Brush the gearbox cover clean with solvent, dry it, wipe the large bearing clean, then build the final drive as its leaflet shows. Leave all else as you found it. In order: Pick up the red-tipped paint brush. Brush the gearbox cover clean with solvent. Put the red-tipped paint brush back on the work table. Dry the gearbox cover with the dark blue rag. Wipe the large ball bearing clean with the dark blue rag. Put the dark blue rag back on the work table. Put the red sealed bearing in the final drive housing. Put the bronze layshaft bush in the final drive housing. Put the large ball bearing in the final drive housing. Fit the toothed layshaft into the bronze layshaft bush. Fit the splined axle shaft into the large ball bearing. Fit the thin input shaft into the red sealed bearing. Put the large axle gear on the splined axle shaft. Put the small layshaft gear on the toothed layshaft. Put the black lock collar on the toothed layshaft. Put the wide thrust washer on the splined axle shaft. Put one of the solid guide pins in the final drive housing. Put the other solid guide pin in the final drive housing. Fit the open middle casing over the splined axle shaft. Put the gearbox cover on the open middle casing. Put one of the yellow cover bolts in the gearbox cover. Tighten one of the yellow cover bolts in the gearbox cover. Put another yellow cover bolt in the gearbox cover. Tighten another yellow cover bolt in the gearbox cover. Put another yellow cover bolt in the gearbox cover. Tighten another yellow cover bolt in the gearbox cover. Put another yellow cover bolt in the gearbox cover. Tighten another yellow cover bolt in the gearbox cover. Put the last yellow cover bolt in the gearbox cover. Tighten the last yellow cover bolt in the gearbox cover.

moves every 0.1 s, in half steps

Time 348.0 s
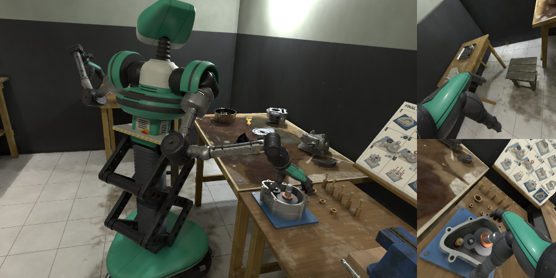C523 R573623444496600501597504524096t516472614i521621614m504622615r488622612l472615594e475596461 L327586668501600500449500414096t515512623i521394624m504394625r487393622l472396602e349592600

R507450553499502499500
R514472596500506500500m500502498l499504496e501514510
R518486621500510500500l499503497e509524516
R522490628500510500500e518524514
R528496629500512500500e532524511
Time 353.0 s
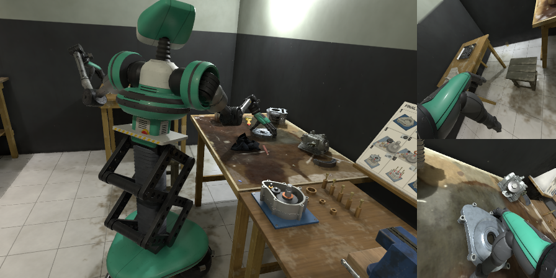C523 R591643625499600499586500449096t516469612i521625611m504626612r488626608l470621588e532596561 L327586668501600500449500414096t515512623i521394624m504394625r487393622l472396602e349592600

hold
hold
Ri500499500
Rt500505503i500495504m500496504r500497503l501496505
R500496500500498500500i500495504m500495504r500496504
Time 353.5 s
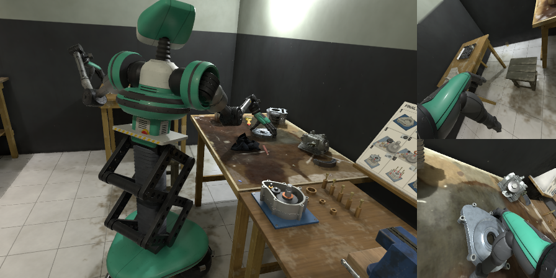C523 R591642625499600500586500449096t516471613i521623613m504625614r488624610l471619590e532596561 L327586668501600500449500414096t515512623i521394624m504394625r487393622l472396602e349592600

R500494500i500501499m500495504r500496504l501496504
R500494500501498501500m500494504r500495504l501496503
R500494500t499496498m500494504r500494504l500496504
Rm500494504r500494504l500496503
Rm500494504r499494504l500496504
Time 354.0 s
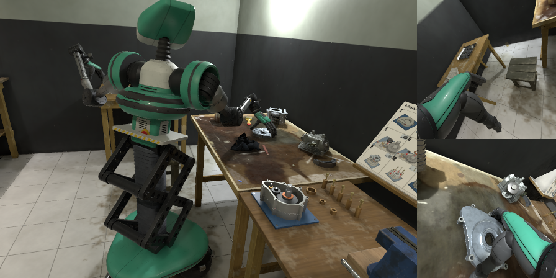C523 R591641625499600500586501450096t515470613i521625611m504618619r488616616l472612596e532596560 L327586668501600500449500414096t515512623i521394624m504394625r487393622l472396602e349592600

Rm500493504r499495503l500495503
Rm500492504r500499500l500495504
Rm500491504r500501499l500495504
Rl500495503
Rm500490504l500494503
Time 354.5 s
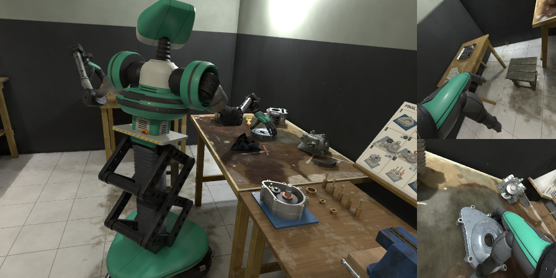C523 R591640625500600499586500450096t515469612i521625611m504616622r487615617l472605602e532596560 L327586668501600500449500414096t515512623i521394624m504394625r487393622l472396602e349592600

Rm500490503l500496502
Rt500508504i500496502m500493501r500499500l500506496
Rt501519509i500491505m500489501r500497501
Rt501530512i500485507m500485502r500496502
Rt501526509r500497501
